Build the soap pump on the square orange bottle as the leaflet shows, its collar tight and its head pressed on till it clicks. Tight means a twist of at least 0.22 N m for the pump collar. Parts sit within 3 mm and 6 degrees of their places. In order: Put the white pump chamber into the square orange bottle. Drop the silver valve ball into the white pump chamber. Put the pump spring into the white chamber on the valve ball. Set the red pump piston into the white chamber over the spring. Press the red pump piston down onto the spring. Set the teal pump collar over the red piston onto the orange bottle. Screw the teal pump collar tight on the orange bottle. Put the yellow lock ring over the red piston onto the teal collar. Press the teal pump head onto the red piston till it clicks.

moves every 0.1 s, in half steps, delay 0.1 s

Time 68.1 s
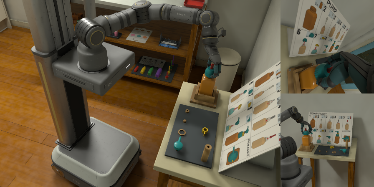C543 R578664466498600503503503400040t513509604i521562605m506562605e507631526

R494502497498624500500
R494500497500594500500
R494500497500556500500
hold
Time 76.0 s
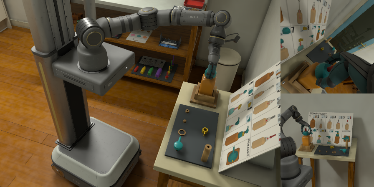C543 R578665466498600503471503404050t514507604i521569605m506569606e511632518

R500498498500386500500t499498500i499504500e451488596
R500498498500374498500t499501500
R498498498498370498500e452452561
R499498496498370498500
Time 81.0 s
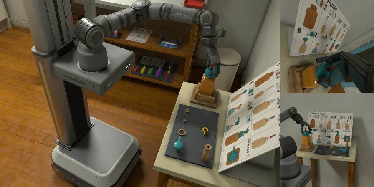C543 R578666467497600503501503400040t512512604i520565605m505565606e507631527

R495500497498594500500
hold
Rt503519497m500491498
hold
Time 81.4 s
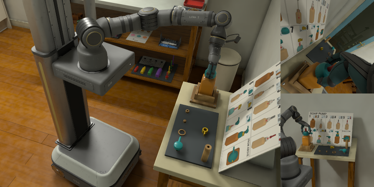C543 R578666466498600502461501408040t512512604i520565605m505564606e512631514

hold
hold
R498500498t501510499i499495499m500496499
R496500499502498500500t499500500i500499500m500499500
Rt500499500i500501500m500501500
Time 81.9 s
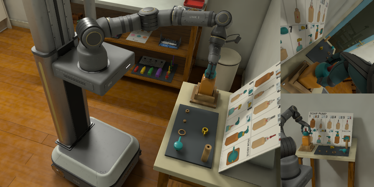C543 R577666466498600503461502408042t513511605i520565605m505565606e512631515

R498500498502496500500t500499500i500502500m500502500
R498500498500492500500t500499500i500503500m500503500
R500500498500482500500t500498500i500503500m500503500
R500498498500450500500t500495500i500506500m500507500e478508558
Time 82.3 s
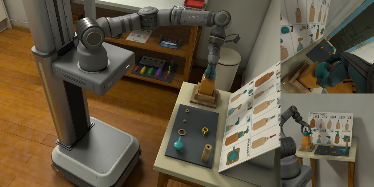C543 R577666466498600503465503406047t513508605i520568605m505567606e512631517

R502498498500412500500t500496500
R500498498500386498500t500498500
R500498498500374498500e445466584
R498498498498370498500
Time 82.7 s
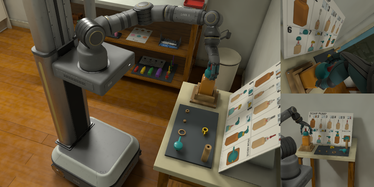C543 R578666467497600503519504402056t513505605i520573605m506573606e505629530

R497498496498370500500e458424530
R497500496498370500500
R499500496498370498500e479394465
R500500498498368498500
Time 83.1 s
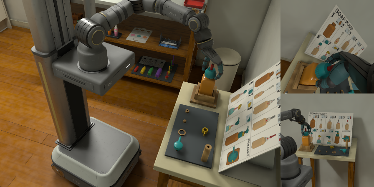C543 R578666467496600501580504440056t513505605i520573605m506573606e499615532

R500498498498368498500
R500496500498368498500e515438401
R502496500500368498500
R502496500500368498500e536496396
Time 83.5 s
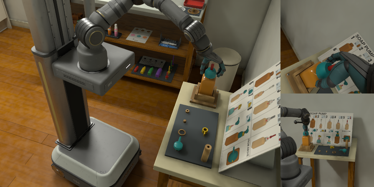C543 R578666467497600497599504510056t513505605i520573605m506573606e500603517

R500496498502368498500
R498496498502368498500
R496498499502368500500e544552393
R496500499500368500500
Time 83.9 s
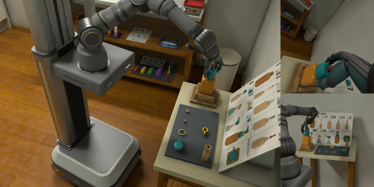C543 R578665467500600496566503575056t513505605i520573605m506573606e507606500

R495502497500374500500
R494502497502410500500
hold
R496500499502482500500
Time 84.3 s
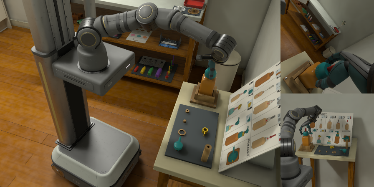C543 R578666467502600497515503599056t513505605i520573605m506573606e511617486

hold
hold
hold
R500498500500498500500t500505500i500495500m500495500
R502498500500494500500
